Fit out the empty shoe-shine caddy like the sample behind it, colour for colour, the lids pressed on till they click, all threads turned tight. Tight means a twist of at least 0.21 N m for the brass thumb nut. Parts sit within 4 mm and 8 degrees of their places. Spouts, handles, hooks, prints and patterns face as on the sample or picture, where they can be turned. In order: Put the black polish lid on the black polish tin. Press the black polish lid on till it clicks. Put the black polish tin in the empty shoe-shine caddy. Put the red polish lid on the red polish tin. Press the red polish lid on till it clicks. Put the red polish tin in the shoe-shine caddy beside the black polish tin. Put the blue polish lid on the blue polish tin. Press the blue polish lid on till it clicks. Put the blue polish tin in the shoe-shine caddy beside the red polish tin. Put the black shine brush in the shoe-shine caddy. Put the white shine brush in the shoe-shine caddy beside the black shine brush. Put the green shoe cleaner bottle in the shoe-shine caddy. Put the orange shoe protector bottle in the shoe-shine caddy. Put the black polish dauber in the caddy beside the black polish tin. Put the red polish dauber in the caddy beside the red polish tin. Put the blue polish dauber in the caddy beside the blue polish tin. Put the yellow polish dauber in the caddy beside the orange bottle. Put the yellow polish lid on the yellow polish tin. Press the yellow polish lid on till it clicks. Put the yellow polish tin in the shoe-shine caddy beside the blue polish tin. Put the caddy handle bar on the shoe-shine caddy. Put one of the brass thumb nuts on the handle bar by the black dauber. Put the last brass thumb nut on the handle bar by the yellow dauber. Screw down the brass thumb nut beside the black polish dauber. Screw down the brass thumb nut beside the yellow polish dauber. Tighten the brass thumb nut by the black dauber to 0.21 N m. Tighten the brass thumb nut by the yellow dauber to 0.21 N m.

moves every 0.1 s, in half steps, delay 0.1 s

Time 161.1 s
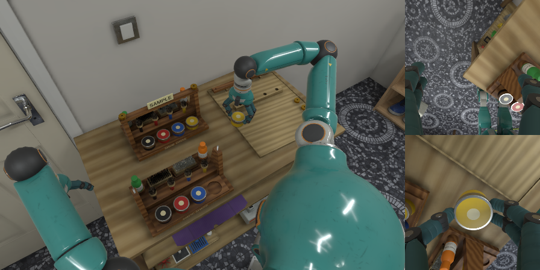C552 R535694420500600501590500457047t500468645i512532647m488532646e606642448 L412675321499600500541500591126t500575645i512426647m488426647e463639271

R460436400500504500500
R460440400500504500500
R459444399497504500500e368484478
R458454394497504500500e375472464
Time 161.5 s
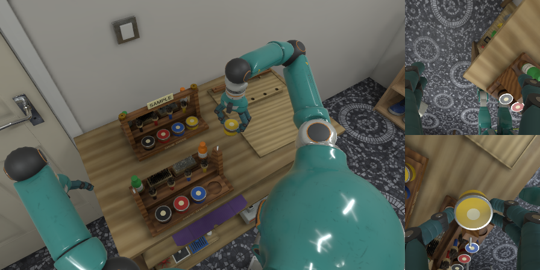C552 R528682402500600501589500455047t500468645i512532647m488532646e580644450 L412675321499600500541500591126t500575645i512426647m488426647e463639271

R458470389
R458490389500502500500
R459524396500502500500
R464558408498504501500
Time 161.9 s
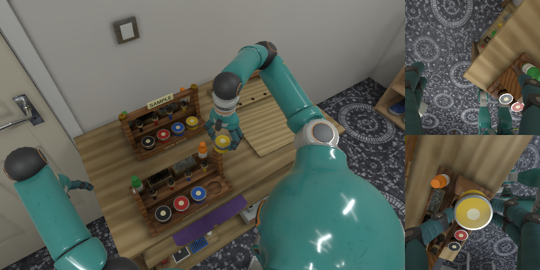C552 R517675376501600501588500453047t500468645i512532647m488532646e553638441 L412675321499600500541500591126t500575645i512426647m488426647e463639271

R474590433
R483608455
R489610475
R494602487
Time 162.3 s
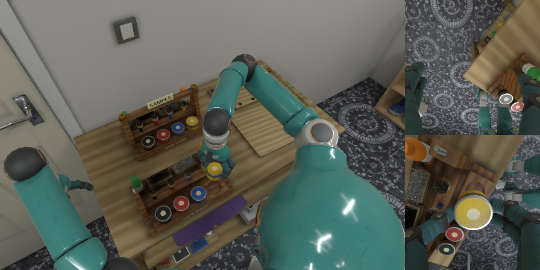C552 R512695363501600501587500451047t500468645i512532647m488532646e537645432 L412675321499600500541500591126t500575645i512426647m488426647e463639271

R498578494e493540504
R502552499e498526504
R501526502e501508502
Re501504502
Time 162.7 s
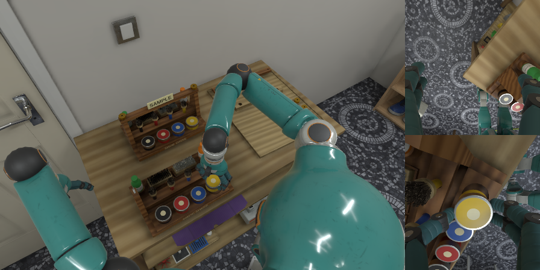C552 R512710361501600500587499451047t500468645i512532647m488532646e534654432 L412675321499600500541500591126t500575645i512426647m488426647e463639271

hold
hold
R504510502500500497500
R508524504499500496500
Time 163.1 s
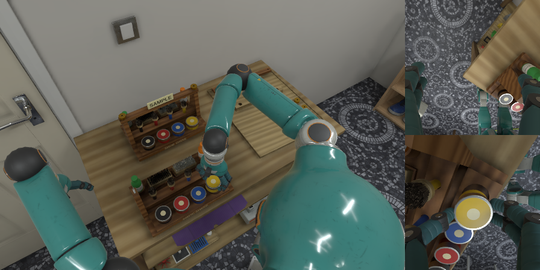C552 R512710361501600500587499451047t500468645i512532647m488532646e534655433 L412675321499600500541500591126t500575645i512426647m488426647e463639271

R507530505
R503526503
R500516500
hold
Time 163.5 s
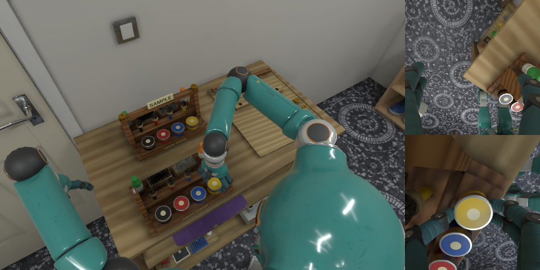C552 R513716362502600499587498451047t500468645i512532647m488532646e535658433 L412675321499600500541500591126t500575645i512426647m488426647e463639271

R500500500502500499500
hold
hold
hold
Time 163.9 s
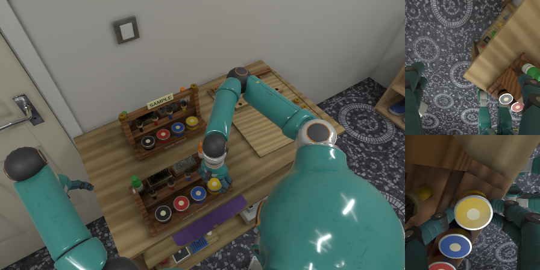C552 R513716362503600500587497452046t500468645i512532647m488532646e534659433 L412675321499600500541500591126t500575645i512426647m488426647e463639271

Rt500509498i500493499m500493499
R500498500t500502500i500498500m500498500
Rt500499500i500501500m500501500
R500494500t500498500i500502500m500502500
R500478500t500497500i500503500m500504500
R501456502t500495500i500505500m500505500
R502428509
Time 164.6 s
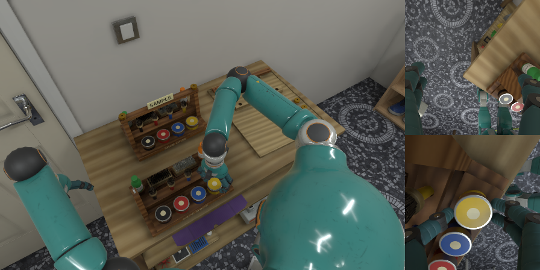C552 R513714362503600500587497451052t500465645i512534647m488534647e534657433 L412675321499600500541500591126t500575645i512426647m488426647e463639271

R504408517m500502500
R508400538499502498500
R515404558499504498500
R521424584500508500500e585466548
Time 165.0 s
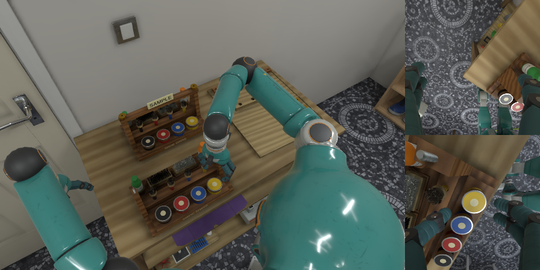C552 R514696366503600500587497451060t500461646i512538647m488538647e539648435 L412675321499600500541500591126t500575645i512426647m488426647e463639271

R527450603500508500500e603482554
R529478615500510500500e614496551
R528500617502512499500e618502544
R527514619502514499500
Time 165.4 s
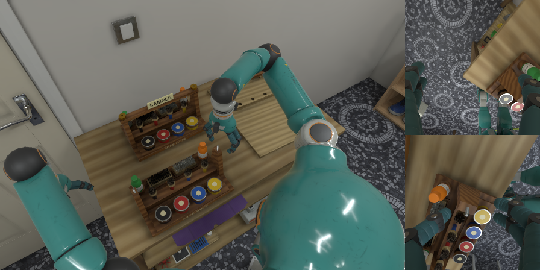C552 R519685384502600499585497447060t500461646i512538647m488538647e561643446 L412675321499600500541500591126t500575645i512426647m488426647e463639271

R528520617502514499500
R528522617500514500500
R528524617500514500500
R530524619503516500500
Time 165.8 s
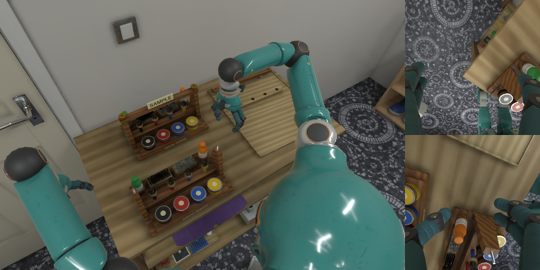C552 R526688412503600498578497437060t500461646i512538647m488538647e587645451 L412675321499600500541500591126t500575645i512426647m488426647e463639271

R528522617503516500500
R530522616503516500500
R530524616503516500500
R530524616501516502500
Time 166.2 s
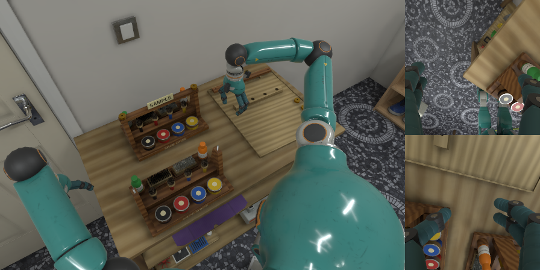C552 R532693437502600499570497429060t500461646i512538647m488538647e604643449 L412675321499600500541500591126t500575645i512426647m488426647e463639271

R530522616501516502500
R530522616503516500500
R529524615503514500500
R527524616503514500500
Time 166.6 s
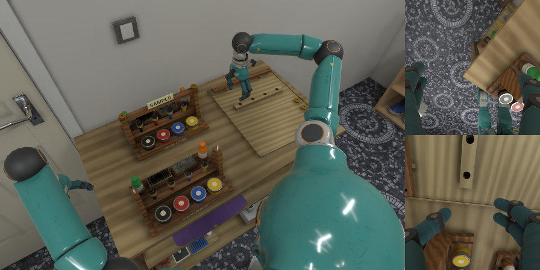C552 R538697459501600498562498422060t500461646i512538647m488538647e611642446 L412675321499600500541500591126t500575645i512426647m488426647e463639271

R529522615501514502500
R529522615501512502500
R527522613503510500500
R525522604502510499500
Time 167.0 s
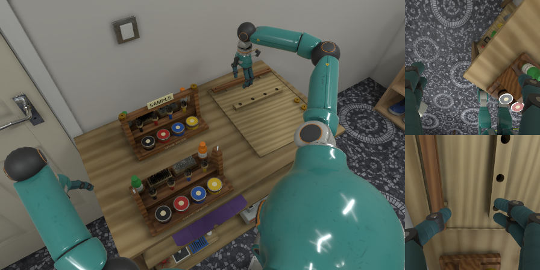C552 R545703487500600499553499415060t500461646i512538647m488538647e608644448 L412675321499600500541500591126t500575645i512426647m488426647e463639271

R522520594502508499500
R517516572503506500500e459518511
R510510546
R502502521
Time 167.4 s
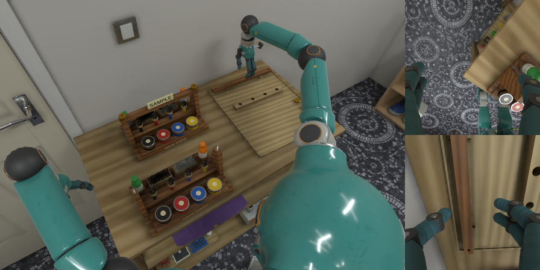C552 R550707506501600499548499412060t500461646i512538647m488538647e599650451 L412675321499600500541500591126t500575645i512426647m488426647e463639271

hold
R498500501500500500500
hold
hold
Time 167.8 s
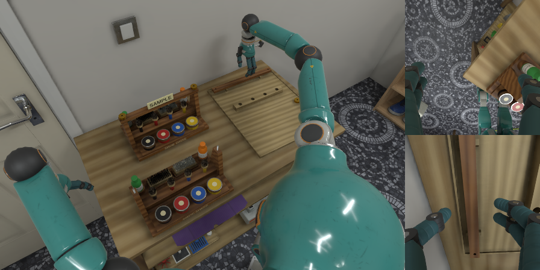C552 R551708511500600500547500412060t500461646i512538647m488538647e597650452 L412675321499600500541500591126t500575645i512426647m488426647e463639271

R494518500t500504500i500496500m500496500
R492538499t500512500i500488500m500488500
R493554501t500512500i500488500m500488500
R496556501t500503499i500497499m500497499
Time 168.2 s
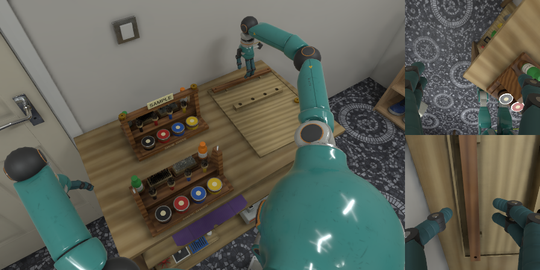C552 R550712510500600500547500412052t500465646i512534647m488534647e596651452 L412675321499600500541500591126t500575645i512426647m488426647e463639271

R498546501t500507498i500494498m500494498
R500532500t500502500i500498500m500498500
R500518500t500507499i500494499m500494499
Rt500510498i500492499m500492499
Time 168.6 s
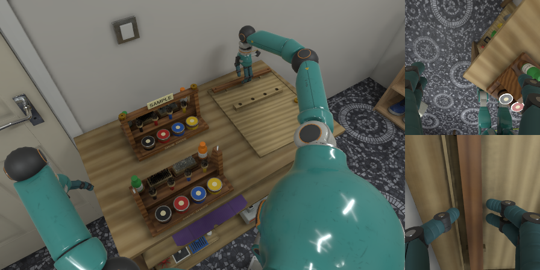C552 R550721511500600500547500412035t500474644i512526646m488526646e595654452 L412675321499600500541500591126t500575645i512426647m488426647e463639271

Rt500501500i500499500m500499500
Rt500496501i500502501m500502501
Rt500496502i500498501
R500502500499500498500t500498501
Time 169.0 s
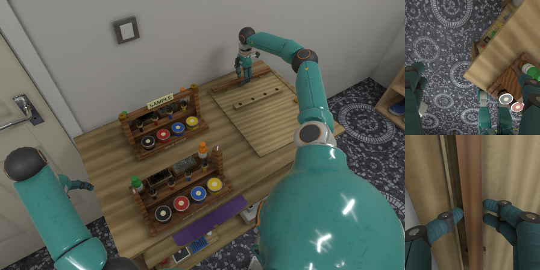C552 R550722511500600500547500412029t500477644i512523646m488523646e595654453 L412675321499600500541500591126t500575645i512426647m488426647e463639271

R500504500495500497500t500499500
Rt500499500i500496500
Ri500495500
hold
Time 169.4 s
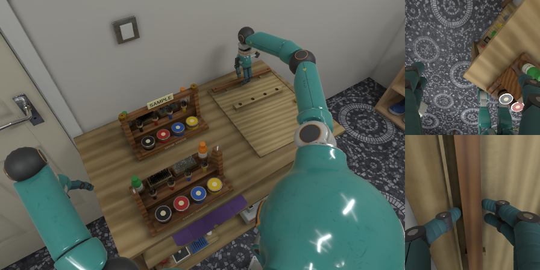C552 R550723511502600497547497412030t500475645i512520646m488524646e593656453 L412675321499600500541500591126t500575645i512426647m488426647e463639271

Ri500495500
Ri500495500
Ri500495500
R500496500t500509498i500494498m500494499
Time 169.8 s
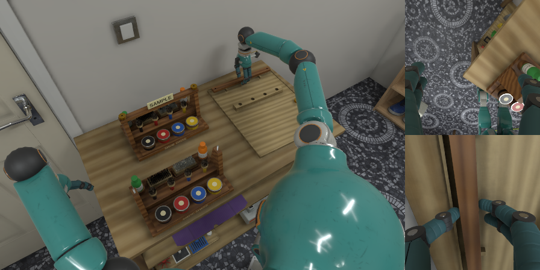C552 R550723511502600497547497412028t500474645i512515647m488524646e593655453 L412675321499600500541500591126t500575645i512426647m488426647e463639271

R500492500t500520493i500488494m500486496
R500474500t500527488i500482490m500480493
R499454496t500523490i500479490m500485494
R499426483t500523490i500476489m500485494
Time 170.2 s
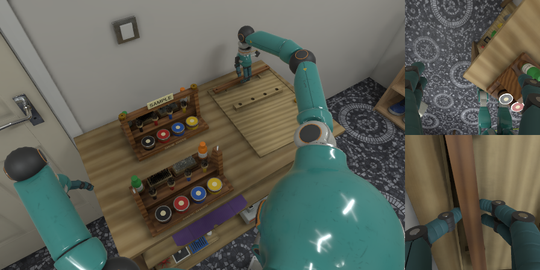C552 R550722511502600497547497412021t500478644i512515647m488518645e593655453 L412675321499600500541500591126t500575645i512426647m488426647e463639271

R496408467m500485495
R492406441
R487418417
R483442396
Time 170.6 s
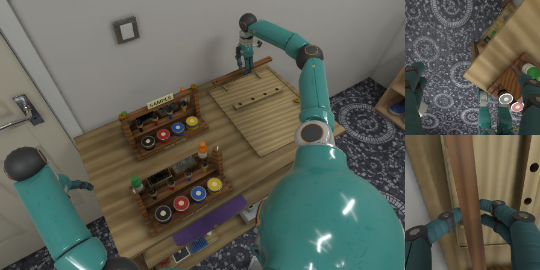C552 R548703503502600498547497412020t500479644i512515646m488517645e599648451 L412675321499600500541500591126t500575645i512426647m488426647e463639271

R477464383
R472478380498498501500
R468484378
R466486377
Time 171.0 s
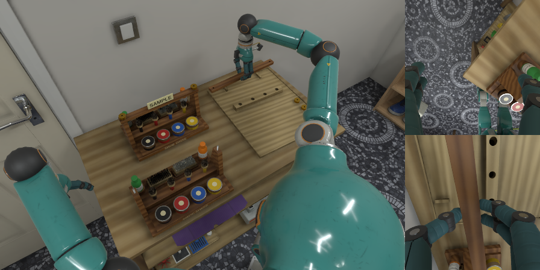C552 R545694483502600499547498412020t500479644i512515646m488517645e609643447 L412675321499600500541500591126t500575645i512426647m488426647e463639271

R464486376497498500500
R459486380
R456488380
R453488380497498500500
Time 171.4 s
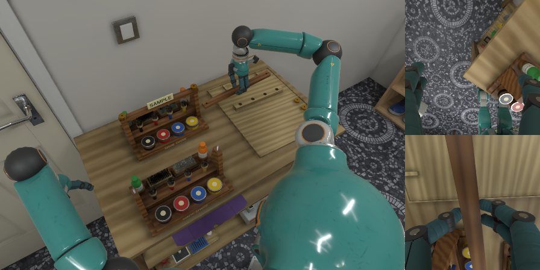C552 R536690454502600499549498413020t500479644i512515646m488517645e609642447 L412675321499600500541500591126t500575645i512426647m488426647e463639271

R450486382e434508514
R447486382498498501500
R446484383498498501500
R444486387
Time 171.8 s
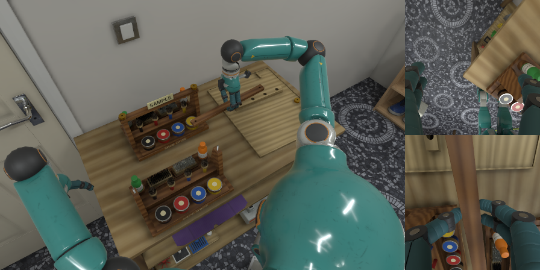C552 R527687432502600498550497413020t500479644i512515646m488517645e595644450 L412675321499600500541500591126t500575645i512426647m488426647e463639271

R440484388
R438486390498498501500e380500479
R435486390e382490466
R432486392
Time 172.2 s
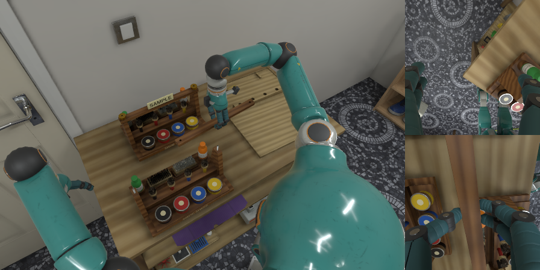C552 R513684405502600498551497414020t500479644i512515646m488517645e570645449 L412675321499600500541500591126t500575645i512426647m488426647e463639271

R432486395
R429486398
R428488399500498500500e408470426
R428492406e421468422
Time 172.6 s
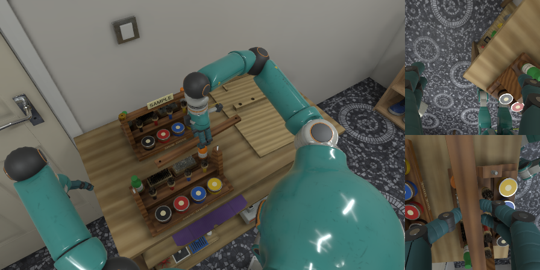C552 R498681382502600498551497414020t500479644i512515646m488517645e544643437 L412675321499600500541500591126t500575645i512426647m488426647e463639271

R435496416e434482428
R451508439
R469514463
R484510484
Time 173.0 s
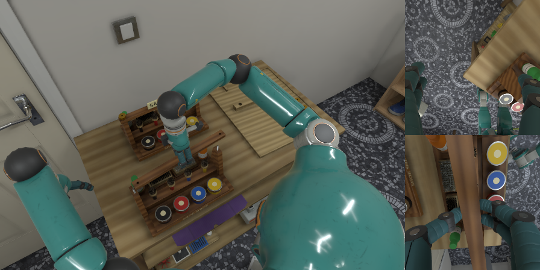C552 R484681365503600498552497415020t500479644i512515646m488517645e529639422 L412675321500600500541500591126t500575645i512426647m488426647e463639271

hold
hold
hold
R500500497496506501500 L500500500500488500500
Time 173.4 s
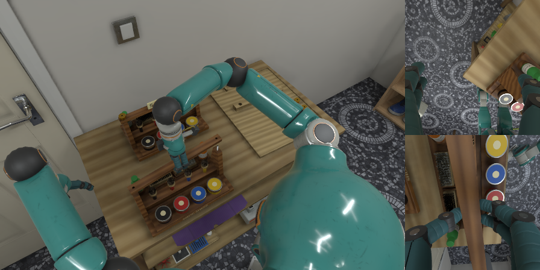C552 R482682363502600498552497415020t500479644i512515646m488517645e527639420 L412675321499600500541500591126t500575645i512426647m488426647e463639271

R499498496493512501500 L500500500500474500500
R499498496494510500500 L500500500500460500500
R499500498 L500500500500450500500
L500500500500446500500
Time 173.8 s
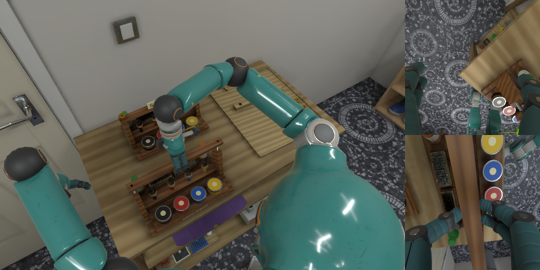C552 R482682362502600494547494412020t500479644i512515646m488517645e528639421 L412675321499600500524500597126t500575645i512426647m488426647e463639271

L500500500499444498500
L500500500499444498500
L500500500500446500500
L500500500498456501500
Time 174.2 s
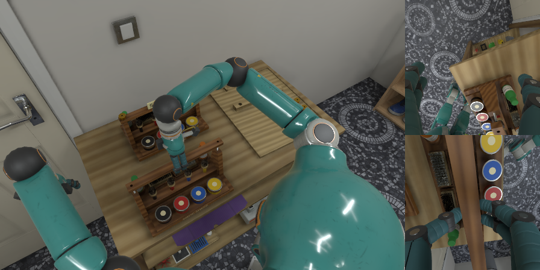C552 R482682362502600494546494412020t500479644i512515646m488517645e528640421 L412675321500600500483500599126t500575645i512426647m488426647e463639272

L500500500498468501500
Rt500522491i500476489m500485494 L500500500500484500500
hold
hold
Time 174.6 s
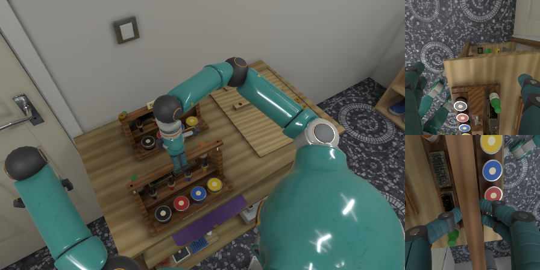C552 R482682362502600494547494412020t500479644i512515646m488517645e528640421 L412675321499600499460500592126t500575645i512426647m488426647e463639271

R500502500499500498500 L500500500500500500500
R500506500
R500508500499500498500
R500508500
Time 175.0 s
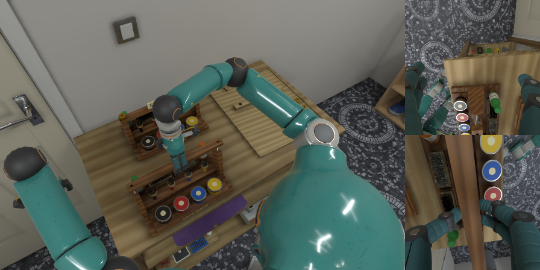C552 R482682362503600493546493412020t500479644i512515646m488517645e528640421 L412675321500600500460500592126t500575645i512426647m488426647e463639271

R500512500
R500516500
R500522500
R500526500
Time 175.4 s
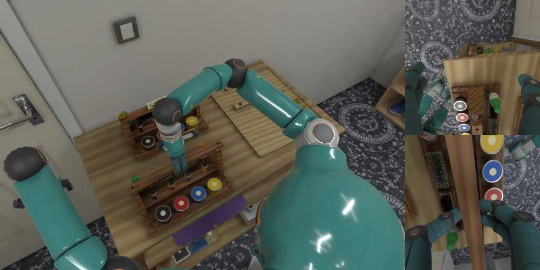C552 R482685362503600493546492412020t500479644i512515646m488517645e527642422 L412675321500600500460500592126t500575645i512426647m488426647e463639271

R500524500
R500518500
hold
R500502500
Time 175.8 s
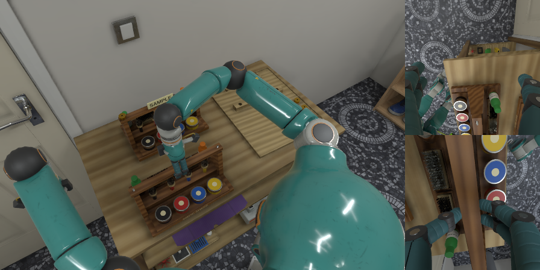C552 R482690362503600493546492412020t500479644i512515646m488517645e527644422 L412675321500600500460500592126t500575645i512426647m488426647e463639271

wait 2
Rt500512496i500487495m500492497
R500498500t500499500i500499500m500499500
Rt500499500i500501500m500501500
R501494502t500498500i500503500m500503500
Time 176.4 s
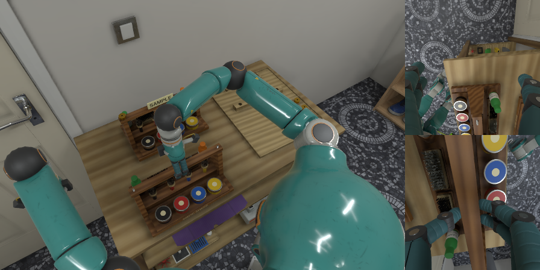C552 R482690362503600493546492412023t500476645i512515647m488517645e527644422 L412675321500600500460500592126t500575645i512426647m488426647e463639271

R505480506m500503500
R513466515
R535464538i500501500
R559468563t500501500i500507500m500502501
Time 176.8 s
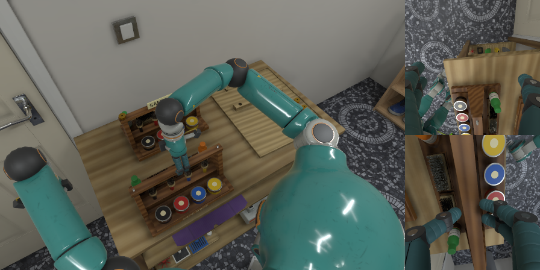C552 R484685364503600493547492412026t500475645i512518647m488520645e529642423 L412675321500600500460500592126t500575645i512426647m488426647e463639271

R573478583t500500501m500503501
R579486590m500503501
R582490591t500499501m500503501
R582492591t500499500e611498560
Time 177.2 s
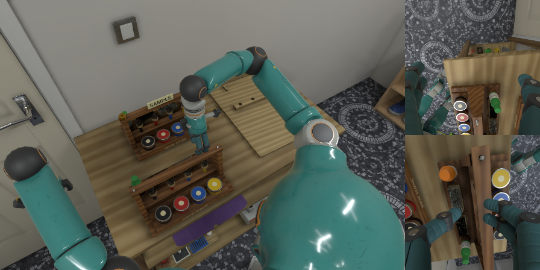C552 R500681382502600493546493412031t500475646i512524647m488523646e545641437 L412675321500600500460500592126t500575645i512426647m488426647e463639271

R583492592e618496550
R583492592
R583492592
R582492591
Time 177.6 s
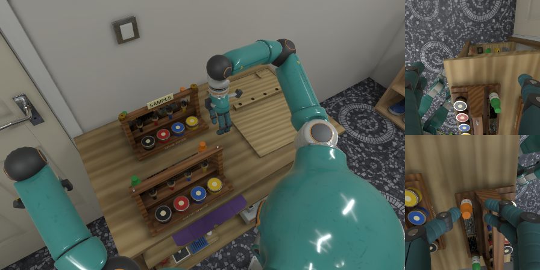C552 R516680398502600493546493412033t500475645i512525647m488524647e570641448 L412675321500600500460500592126t500575645i512426647m488426647e463639271

R582494591
R583494592
R583492592
R583492592
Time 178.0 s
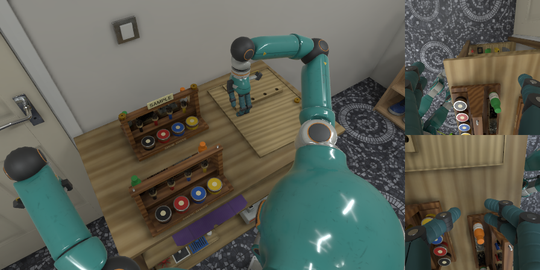C552 R534678418502600493546493412033t500474645i512525647m488524647e599641449 L412675321500600500460500592126t500575645i512426647m488426647e463639271

R582492591
R582492591e591500465
R583494589504500499500e580504464
R583494589
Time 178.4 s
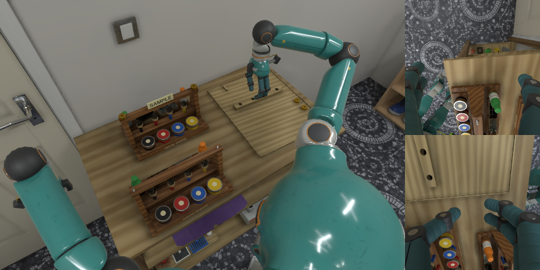C552 R554676439502600493546493412033t500474645i512525647m488524647e622640442 L412675321500600500460500592126t500575645i512426647m488426647e463639271

R585494591504500499500e560490457
R582492591e549488462
R582492591504500502500e538496471
R583494589e529488473
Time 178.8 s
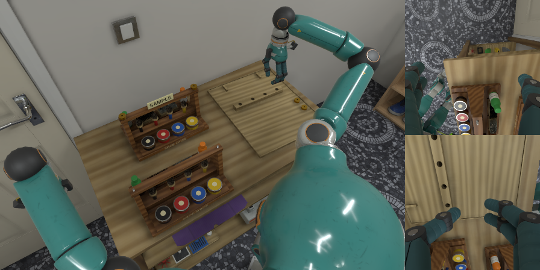C552 R572675459502600495546495411033t500474645i512525647m488524647e635639433 L412675321500600500460500592126t500575645i512426647m488426647e463639271

R583494589504500499500e518484477
R582492591504500499500e508492488
R580494589
R580494589503500500500e492486499
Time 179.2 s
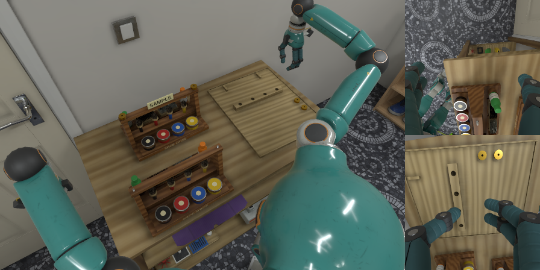C552 R588673476501600497546497411033t500474645i512525647m488524647e639637428 L412675321500600500460500592126t500575645i512426647m488426647e463639271

R575494583504500499500
R568494574
R548496557503498500500
R531498539
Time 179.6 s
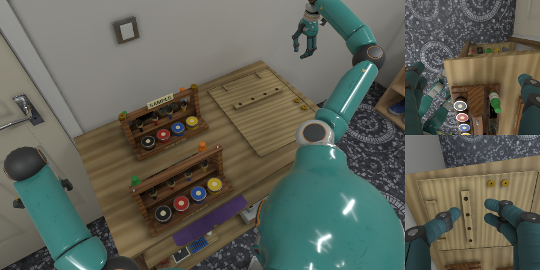C552 R605672493500600498546498411033t500474645i512525647m488524647e636635430 L412675321499600500460500592126t500575645i512426647m488426647e463639271

R514500520503500500500
hold
R500500500
hold
